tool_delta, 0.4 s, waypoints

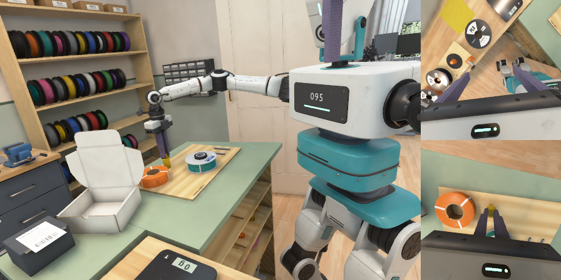R -254 392 994, 0 100 0, 48 0 88, 17. L 218 23 344, 0 100 0, -34 0 94, 128. Base. Camera 1330, -4 33 94, 99 12 0

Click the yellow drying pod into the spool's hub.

R500500489500500500493 B500500500
